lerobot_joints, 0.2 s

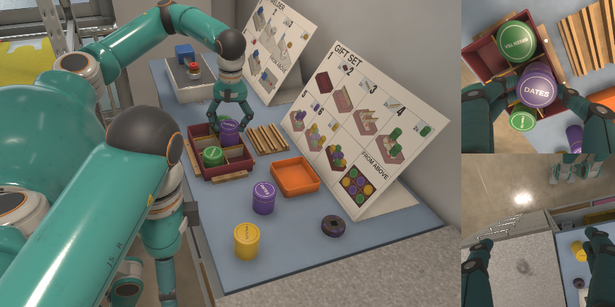R joints 119 108 -56 135 129 -104 -28, 292 -294 1071, 0 0 -100, 0 100 0, 126, tips 0 -75 146, 12 74 147, -12 74 147. L joints 109 75 -69 116 -77 93 47, 446 202 954, -1 1 -100, 94 -33 -1, 47, tips 0 32 145, 12 -32 146, -12 -32 147. Torso joints 405. Base. Camera 338 -568 1517, 11 75 -65, 99 -14 0
{"right_j1.pos": 119.4, "right_j2.pos": 107.7, "right_j3.pos": -55.9, "right_j4.pos": 134.9, "right_j5.pos": 129.4, "right_j6.pos": -103.7, "right_j7.pos": -28.0, "right_grip.pos": 100, "right_thumb_x.pos": 0.0, "right_thumb_y.pos": -74.9, "right_thumb_z.pos": 145.6, "right_index_x.pos": 11.5, "right_index_y.pos": 73.7, "right_index_z.pos": 146.7, "right_middle_x.pos": -11.5, "right_middle_y.pos": 73.6, "right_middle_z.pos": 146.7, "left_j1.pos": 108.8, "left_j2.pos": 75.4, "left_j3.pos": -68.8, "left_j4.pos": 116.3, "left_j5.pos": -77.2, "left_j6.pos": 92.9, "left_j7.pos": 47.1, "left_grip.pos": 37, "left_thumb_x.pos": 0.0, "left_thumb_y.pos": 31.7, "left_thumb_z.pos": 145.3, "left_index_x.pos": 11.5, "left_index_y.pos": -32.4, "left_index_z.pos": 146.4, "left_middle_x.pos": -11.5, "left_middle_y.pos": -32.2, "left_middle_z.pos": 146.6, "t1.pos": 404.9, "forward.pos": 0.0, "left.pos": 0.0, "turn_left.pos": 0.0}

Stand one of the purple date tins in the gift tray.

{"right_j1.pos": 119.4, "right_j2.pos": 107.7, "right_j3.pos": -55.9, "right_j4.pos": 134.9, "right_j5.pos": 129.4, "right_j6.pos": -103.7, "right_j7.pos": -28.0, "right_grip.pos": 100, "right_thumb_x.pos": 0.0, "right_thumb_y.pos": -74.9, "right_thumb_z.pos": 145.6, "right_index_x.pos": 11.5, "right_index_y.pos": 73.6, "right_index_z.pos": 146.8, "right_middle_x.pos": -11.5, "right_middle_y.pos": 73.6, "right_middle_z.pos": 146.8, "left_j1.pos": 107.0, "left_j2.pos": 75.2, "left_j3.pos": -69.4, "left_j4.pos": 117.0, "left_j5.pos": -79.0, "left_j6.pos": 91.3, "left_j7.pos": 47.4, "left_grip.pos": 25, "left_thumb_x.pos": 0.0, "left_thumb_y.pos": 8.1, "left_thumb_z.pos": 137.5, "left_index_x.pos": 11.5, "left_index_y.pos": -14.4, "left_index_z.pos": 141.9, "left_middle_x.pos": -11.5, "left_middle_y.pos": -12.3, "left_middle_z.pos": 141.7, "t1.pos": 404.9, "forward.pos": 0.0, "left.pos": -0.2, "turn_left.pos": 0.0}
